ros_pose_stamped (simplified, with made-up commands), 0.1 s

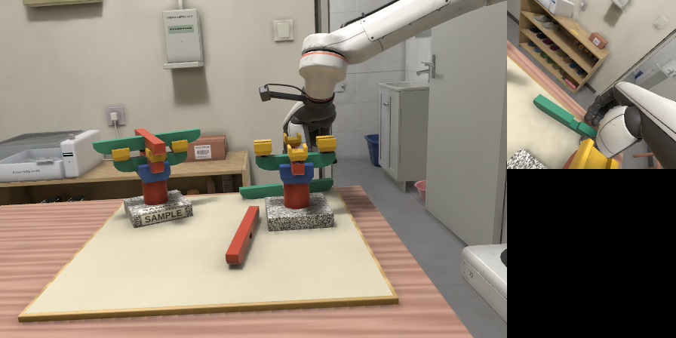R 514 -193 48, 0 0 -100, 13 -99 0, 32, tips 22 40 177, 34 93 178, 9 93 178, -14 57 94, -31 55 85. Base. Camera 611 768 324, 1 -97 -25, -100 1 -6
pose: {position: {x: 0.5141, y: -0.1927, z: 0.0484}, orientation: {x: -0.998, y: -0.067, z: 0.000, w: 0.002}}
gripper: {position: 0.0318}
thumb: {thumb_x: 0.0216, thumb_y: 0.0401, thumb_z: 0.1769}
index: {index_x: 0.0336, index_y: 0.0933, index_z: 0.1784}
middle: {middle_x: 0.0091, middle_y: 0.0931, middle_z: 0.1781}
ring: {ring_x: -0.0142, ring_y: 0.0571, ring_z: 0.0937}
little: {little_x: -0.0306, little_y: 0.0554, little_z: 0.0846}
base: {forward: 0.0000, left: 0.0000, turn_left: 0.000}

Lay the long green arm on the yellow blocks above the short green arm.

pose: {position: {x: 0.5145, y: -0.1925, z: 0.0402}, orientation: {x: -0.998, y: -0.067, z: -0.001, w: 0.001}}
gripper: {position: 0.0203}
thumb: {thumb_x: 0.0216, thumb_y: 0.0464, thumb_z: 0.1769}
index: {index_x: 0.0336, index_y: 0.0865, index_z: 0.1784}
middle: {middle_x: 0.0091, middle_y: 0.0878, middle_z: 0.1781}
ring: {ring_x: -0.0142, ring_y: 0.0568, ring_z: 0.0937}
little: {little_x: -0.0302, little_y: 0.0557, little_z: 0.0846}
base: {forward: -0.0001, left: 0.0000, turn_left: 0.000}
